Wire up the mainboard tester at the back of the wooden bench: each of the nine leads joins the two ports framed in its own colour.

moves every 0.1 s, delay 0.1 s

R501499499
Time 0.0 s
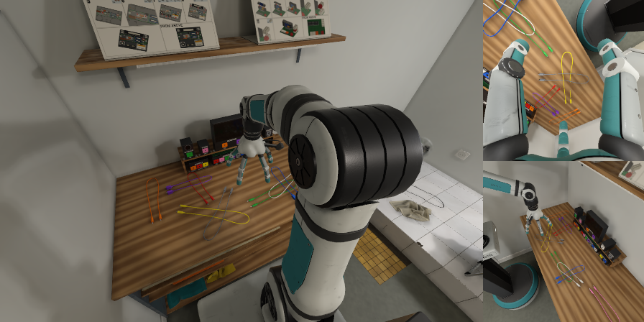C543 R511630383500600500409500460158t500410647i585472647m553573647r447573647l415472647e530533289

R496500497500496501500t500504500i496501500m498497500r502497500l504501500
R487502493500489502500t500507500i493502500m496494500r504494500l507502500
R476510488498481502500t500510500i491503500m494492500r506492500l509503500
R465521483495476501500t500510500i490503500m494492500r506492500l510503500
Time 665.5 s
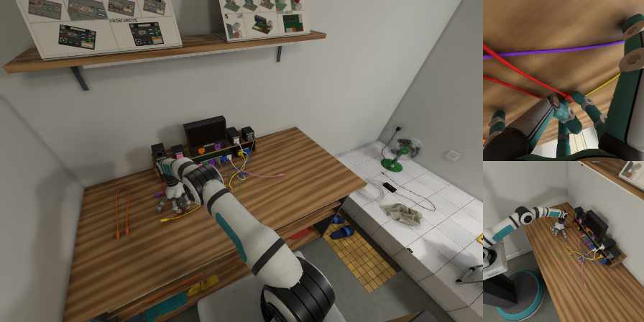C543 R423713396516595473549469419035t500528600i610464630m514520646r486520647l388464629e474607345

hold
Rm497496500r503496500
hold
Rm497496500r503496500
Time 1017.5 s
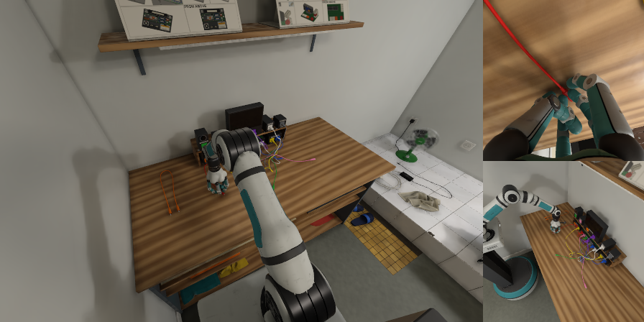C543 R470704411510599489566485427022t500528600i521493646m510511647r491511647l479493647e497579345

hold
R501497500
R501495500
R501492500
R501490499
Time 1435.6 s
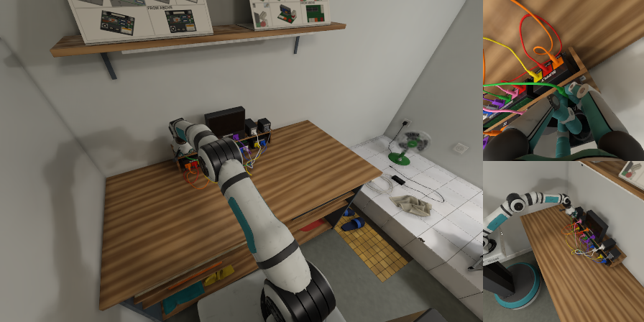C543 R421667449482591537460459582025t500528600i511502647m510513647r489513647l488501648e486581343

Ri511496501m494499496r507502499l493496500
Ri511495501m494498498r509500498l490494501
Ri507498501m494498500r510500497l493496500
Ri501500500m495501502r512500496l499500500
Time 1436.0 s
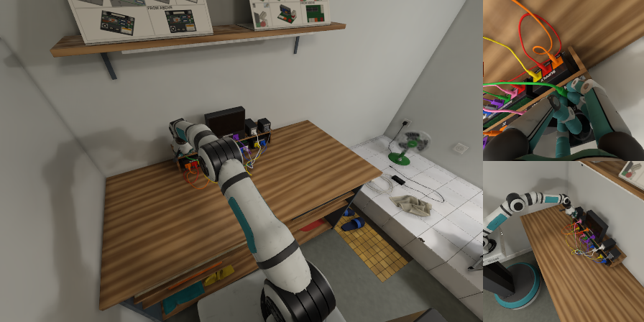C543 R421667449482591538460458581024t500528600i517499648m509512644r488513648l483498648e486581343

Ri498501500m494503503r514502495l504502500
Rm496507504r515504495
hold
hold
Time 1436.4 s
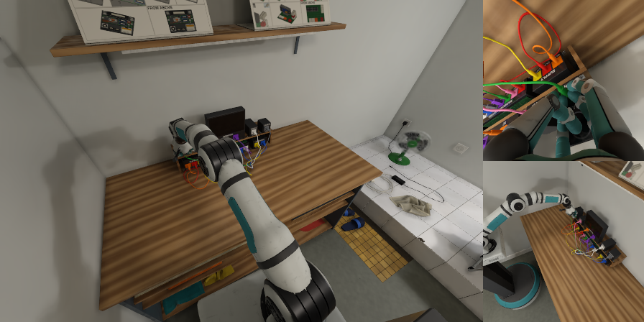C543 R421666449482591538461458582024t500528600i518499648m510512649r490512647l483498649e486581343

hold
hold
R500498500
R501498498
R502498496
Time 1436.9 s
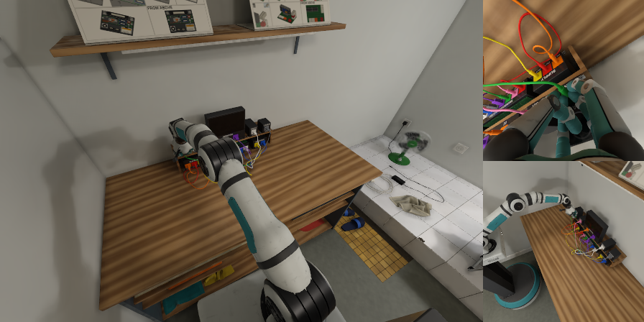C543 R421666449482591538461458582024t500528600i518499648m510513650r490512646l484499649e486581343

R503499495m499499497r499500501l501501500
R504501494m503499497r491498503
R505501494i499500500m501497496r486495504
R504502496m500498498r485494503
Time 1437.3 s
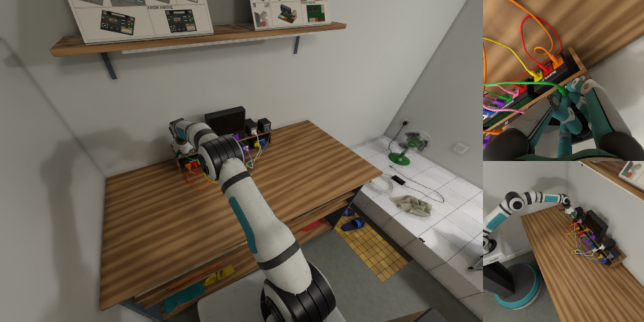C543 R422666447482591538460458582025t500528600i518499648m509515648r493515646l484499649e487578342

Rr490494501l500500499
Ri500498499m499499500r502499498l499498498
Ri500496499r509501497l498497498
R502498499r510502497
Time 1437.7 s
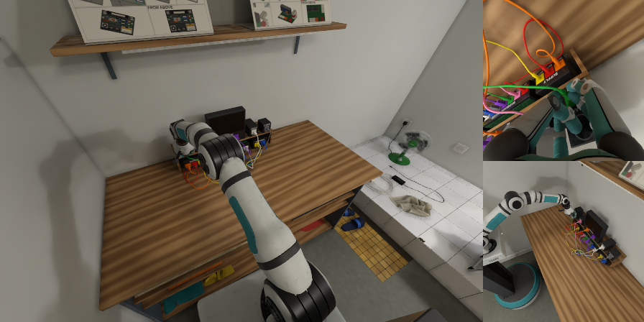C543 R422667446482591537460458582029t500528600i517499648m510513646r480511649l485498648e487578341

R503499498l498498499
Rr503501500
Ri501499500r504501500
Rm499500500r505501500
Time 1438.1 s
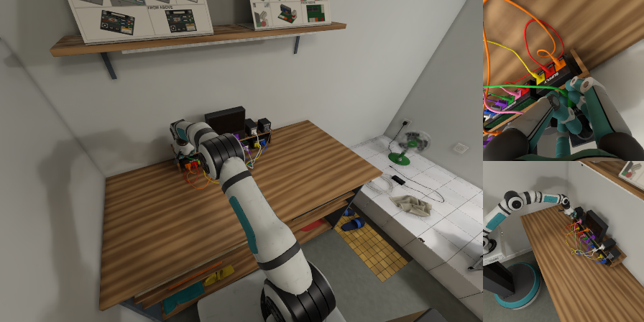C543 R423667446482591538460458582025t500528600i517495647m510513647r489513647l483495646e487577341

Rr506500499
Rm498500499r506500498
Rm496500498r507500498
Rm495499498r507499497
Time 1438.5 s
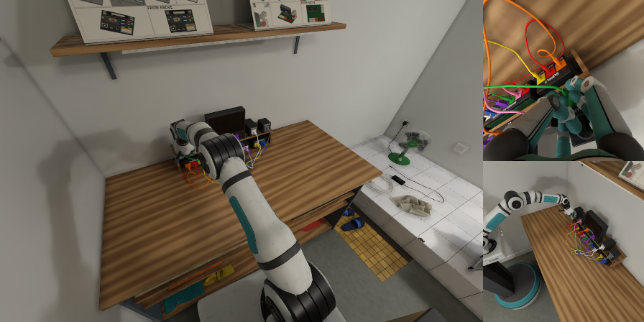C543 R423667446482591538460458582025t500528600i518495647m511513647r490513647l483495646e487577341

R500500500499500500500
hold
R501499500500500500500m498500500r501500500
Rm497500500
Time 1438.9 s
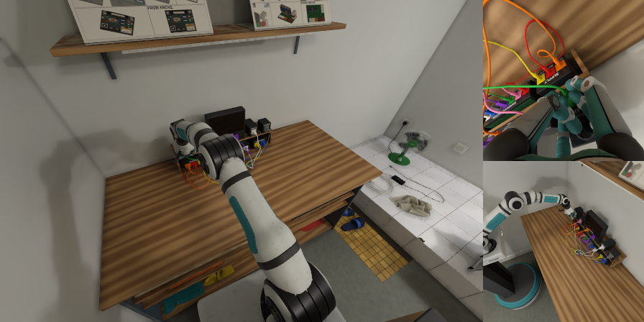C543 R422667446482591537460459582025t500528600i518495647m511513647r490513647l483495646e487578342

Rm496500500r501501500
Ri496501499m497502499r500502499l504501500
Ri488503498m497500499r502501499l511503499
Rr504501499
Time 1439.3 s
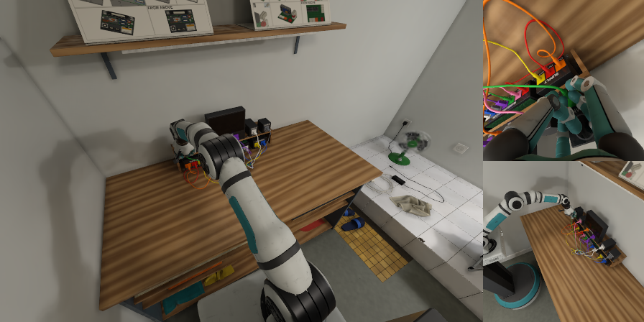C543 R423667446482591537460459582025t500528600i517495647m510513647r489513647l483495646e487578342

Rm497500499r506500500
Rm496500499r507499500l507502498
Ri494502498r508499499l510503496
Ri491503497m494500499l513504494
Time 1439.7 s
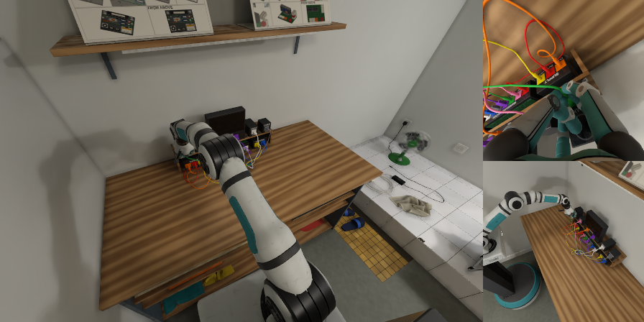C543 R423667446482591537460459582025t500528600i509497646m510513647r489514647l490497647e487578342

hold
Ri497501498m499500500r500500499l503501498
Ri494501495m497499498r500499497l504501495
Ri494500495r501499496l503500496
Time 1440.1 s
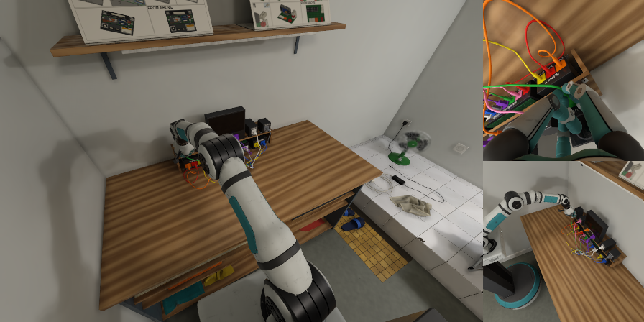C543 R423667446482591537460459582025t500528600i509498648m511514648r490514648l492498648e487578342

Ri492501493m496499497r501499496l505501495
Ri490502492m495499497r503499497l509502493
Ri494501494m499503498r501502498l507501494
Ri511495500m504509498r496508498l491496499
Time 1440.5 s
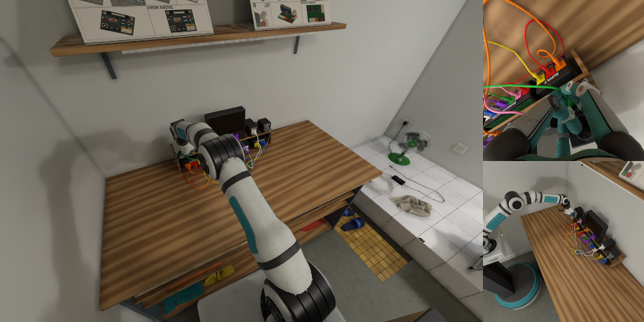C543 R423667446482591537460459582025t500528600i508497645m510513646r489513645l490497646e487578342

R501499499m505511499r494510498l489495500
Ri511495500m507511500r493510500l489495500
Ri507498502m503502502r498502503l495498502
Ri501501502m500497502r502497503l501501502
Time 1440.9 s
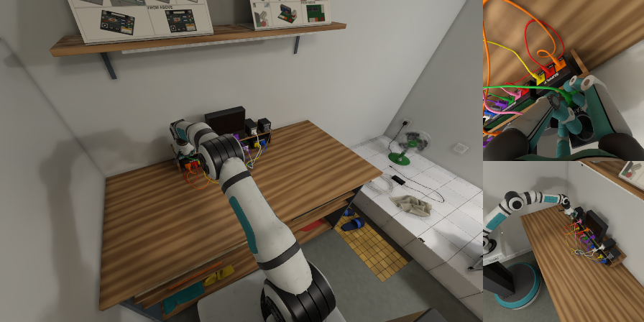C543 R422667446482591537460459582038t500528600i516493644m514522644r484522642l482493645e487578342

Ri498502503m498494502r503495503l504502502
Rr503496501
Rm498497500r502498501
Ri498501500l502501500
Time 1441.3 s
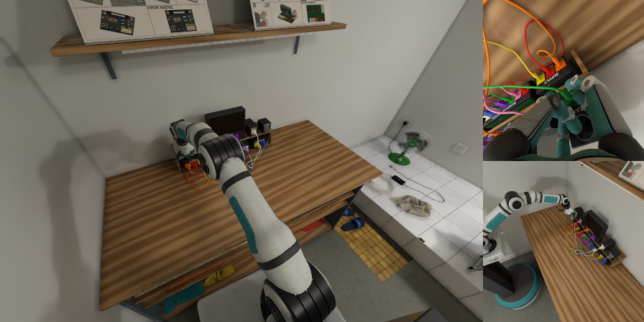C543 R422667446482591537460459582035t500528600i517494647m514519647r486519646l483494647e487578341

hold
hold
R502500500498500499500
R502501500496500498500
R502501500495500498500
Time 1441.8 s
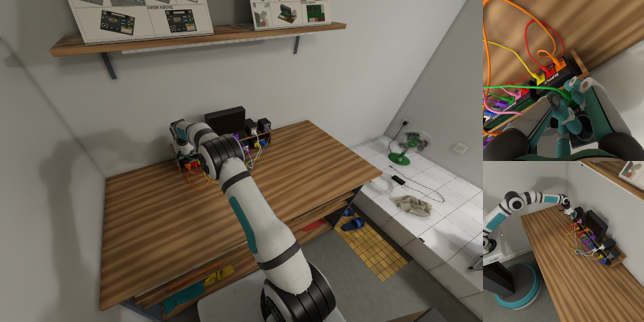C543 R423667446483592536460460583033t500528600i516495647m513518646r487518647l485495647e487579342

R502500500495500498500
R502500500496500498500
hold
R501499499
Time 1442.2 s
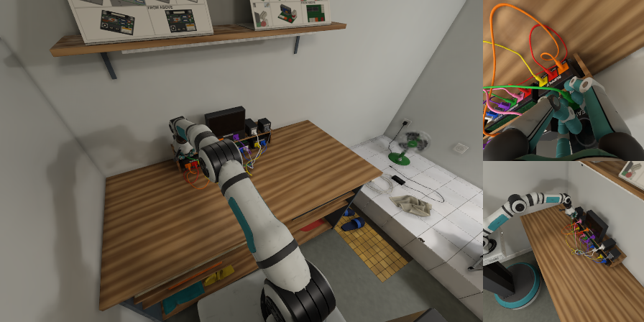C543 R423668446485594530459467585033t500528600i515495647m513518646r487518647l485495647e486584344

Rm499501501
Ri490503498m495495500r504495500l509503498
Ri489504497m496495500l511504497
Rm494491499r504494499
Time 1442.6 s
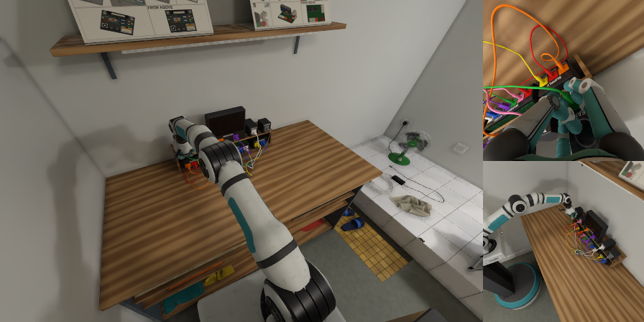C543 R423668446486595529459468585031t500528600i512496646m512517648r488517647l488496646e486584344

Ri493502498m492489497r506492498l509503497
Ri489503495m489488495r508490496l513504494
Ri485505492m487489493r510490495l517506491
Ri481506489m486491491r511490493l520507487
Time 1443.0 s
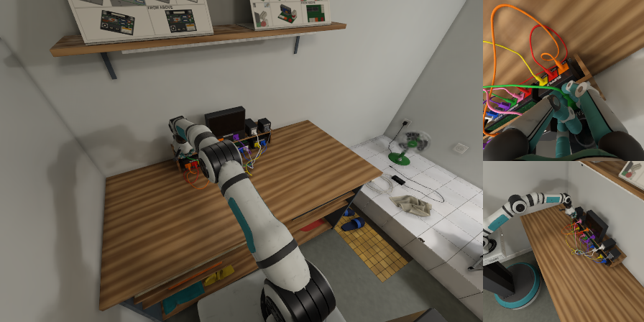C543 R423668446486595529459467585025t500528600i509497647m512511649r488513648l491497647e486584344

Ri479508485m487497493r513492491l522508484
Ri478508484m488503495r513495492
hold
hold
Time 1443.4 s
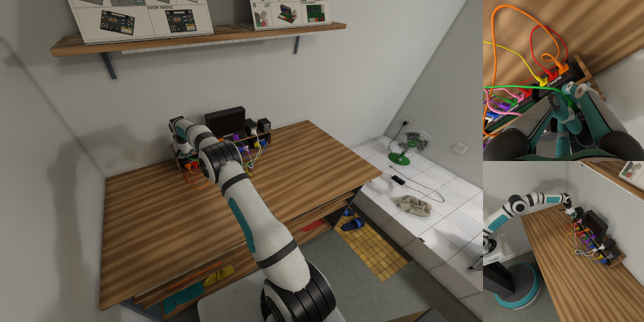C543 R423668446486595529459468585025t500528600i508498647m511513648r489513647l491498647e486584344

hold
hold
R500497502
R499496503501500501500
R498496503
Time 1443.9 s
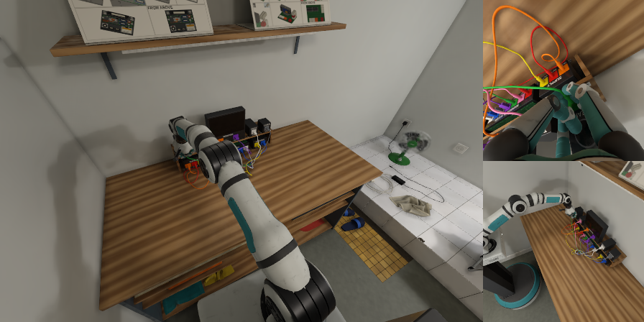C543 R423668446486595529459468585027t500528600i508499647m511514647r489514647l492499647e486585345

R498496503502500501500
R498496504503500502500i493500495m497498499r503499499l507500495
R498496505503500502500i491500493m496498498r505499499l510501492
R499496505503500502500i490500492m494498497r507500498l512502491
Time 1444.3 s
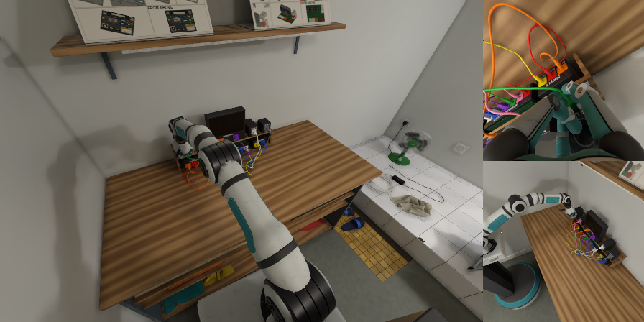C543 R422668447485594530459466585026t500528600i508498647m511513647r488513647l491497647e486584345

R499496505503500502500i486504490m492499498r509501499l516505488
R498496505503500502500i483508487m491501498r511504498l520509485
R498496505503500502500i482510487m489504498r513506498l518512486
R498496505503500502500
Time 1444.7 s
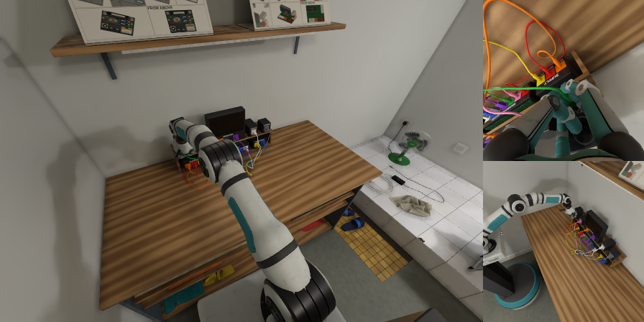C543 R422668448484593533460463584023t500528600i508495645m511511646r489511646l492494645e486583344

R498496506503500501500
R497497507503500501500i493505498m497503501r503503501l508505497
Ri490508496m496505501r504504500l512508495
Ri489510496m495506502r506506501l511509496
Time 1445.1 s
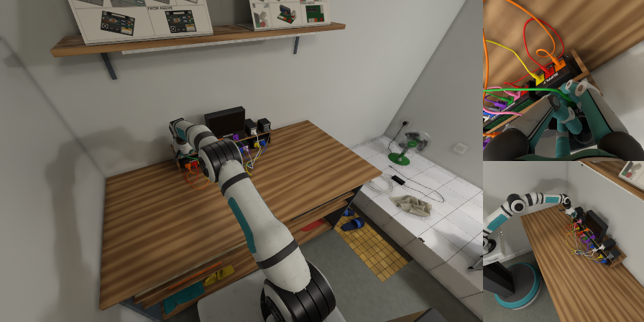C543 R419674450483592535461461583025t500528600i508494646m511512647r488512647l491494647e482590345

Ri487515492m493506500r508506499l513514492
Ri483518487m493504499r510504499l517517487
R499497504i484518485m492502497r512502497l519517484
hold
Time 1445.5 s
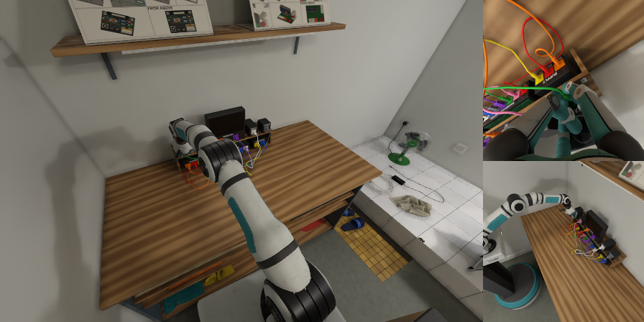C543 R419674450483592536461461583029t500528600i508497648m510516648r489516648l491497648e482590345

hold
Ri495499495m498492497r502492497
R498497505502500501500i495497495m497488496r503488495
R499497503i493497494m495485494r504485493
R500498499i487501491m492486494r506487493
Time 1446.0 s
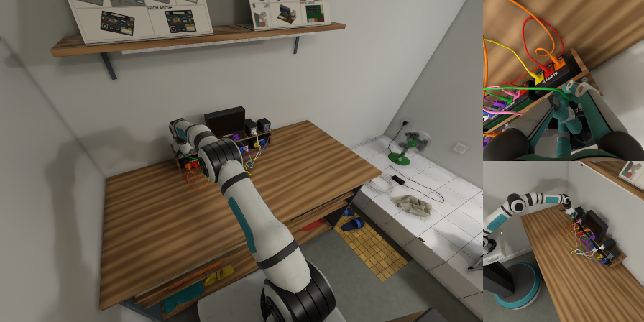C543 R419674450483592536461460583027t500528600i510496647m512514647r489513647l493497647e482589344

R501497498502500502500i482505488m488491494r507492495
R501497497i481506487m485496494r503500499
R501497498
Ri494503498m497505500r502504501
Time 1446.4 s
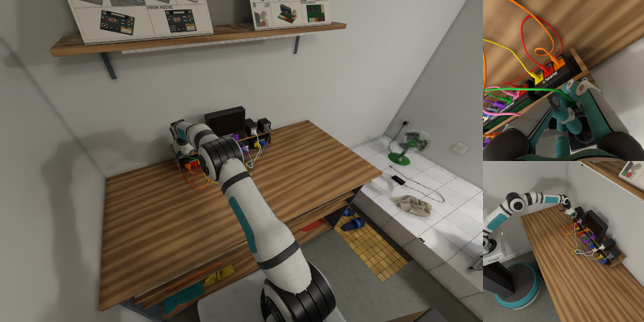C543 R422668448482591538461458582023t500528600i509496645m512509647r489510646l492499647e487580342

Ri491503497m496507499r505504500
Ri487504495m495508498r508505500
Ri511495501m500509499r499507499l489495501
Ri510494501r496507498l490494501
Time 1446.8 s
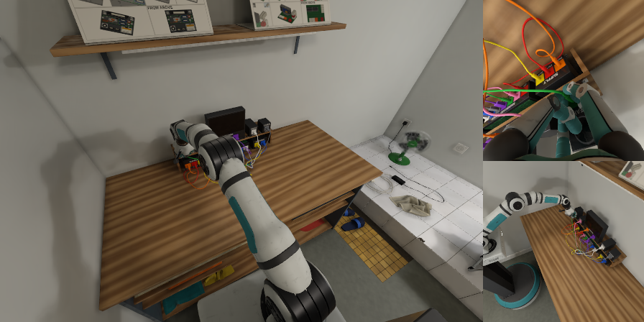C543 R422668447482591537461459582028t500528600i509499647m513514647r489515648l492502646e487579342

Ri510493501m502505501r492507499l490492501
Ri511495500m504500503r493502499l489494500
Ri508498499m505495503r493499502l493498501
Ri504501497m503489501r496496503l497501501
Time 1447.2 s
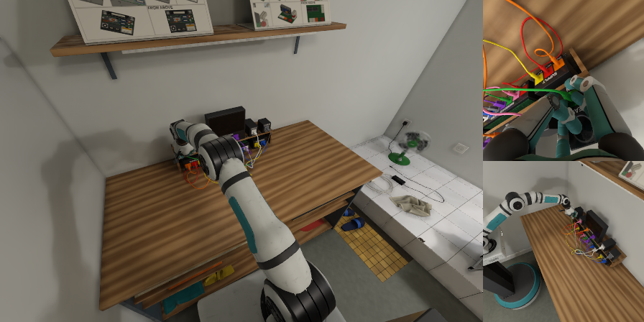C543 R422667447482591538461458582035t500528600i519493647m513519647r484519645l482495647e487579342

Rm500493500r503491501
Ri499501499m498498499r507492501l502502500
Ri499500501m497504499r506499500l501500500
Rm498506498r504505499l500498499
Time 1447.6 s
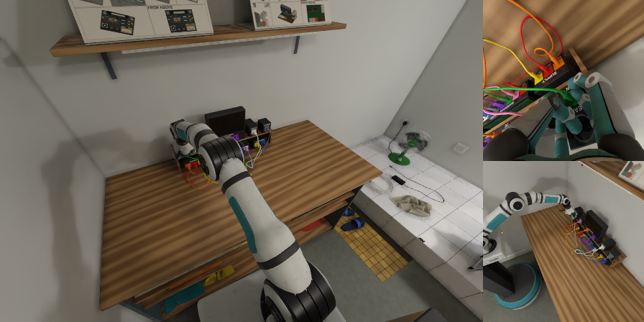C543 R422667448481591538461458582030t500528600i522494645m516511648r483512648l479496648e487579342

Rm499505499
hold
Rm500502500r500502500
R502496499
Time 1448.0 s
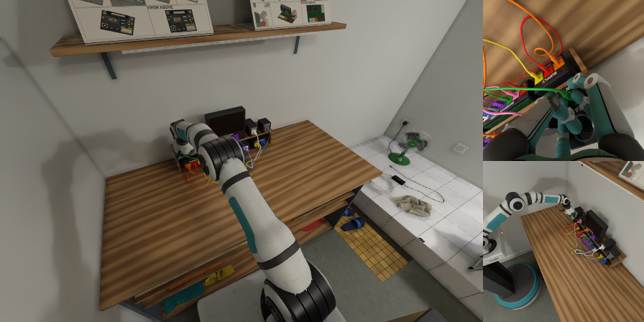C543 R422667448481591538461458582031t500528600i522493646m513517647r487516647l479494647e487579342

R502492499r500501500l500499500
R502486498
R503481495
R505476491
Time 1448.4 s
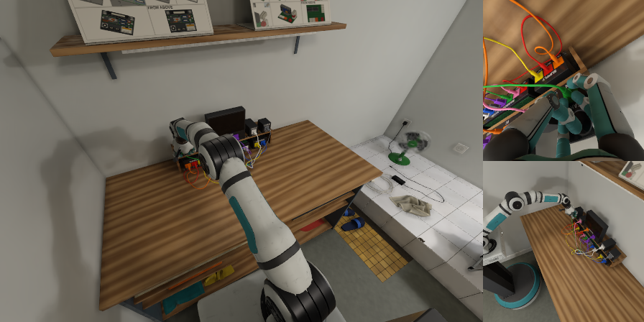C543 R422665447481591538461458582032t500528600i522493646m513518647r487517647l479493647e487578342

R508471485
R511472481
R512478478
R515483472499500499500
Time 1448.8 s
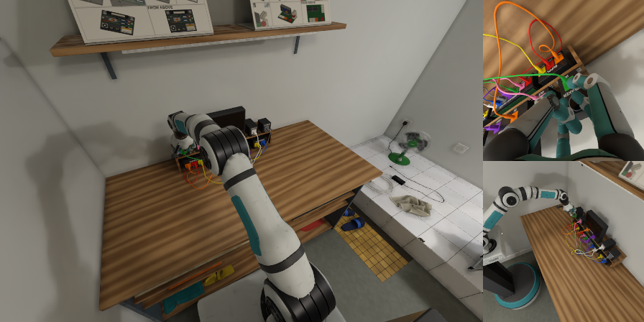C543 R424655443481591538461458582032t500528600i522493646m513518647r487518647l479493647e490567336

R519483463i500500501
R522483457499500499500
R523485454
R523487454i499500500
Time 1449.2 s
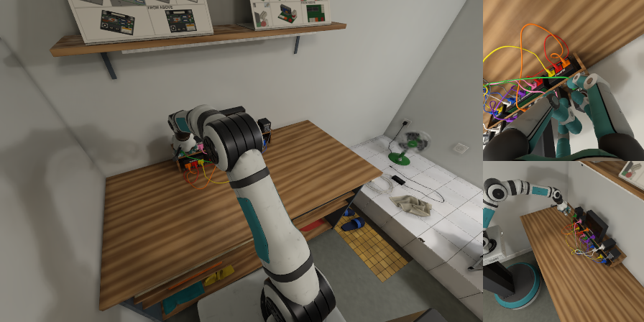C543 R431647429482591538461458582032t500528600i522493646m513518647r487518647l479493647e497552325

R523488455
R521490460
R516493470500500501500
R509496483
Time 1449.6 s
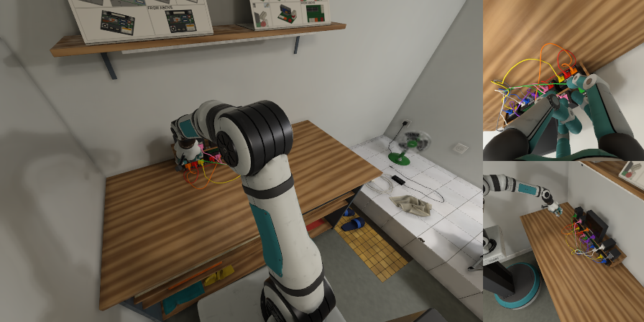C543 R441642408482591538461459582032t500528600i521493647m513518647r487518647l479493647e506540310

R504498493
hold
hold
R502499499t500489520i496501500m497497500r502497500l503501500
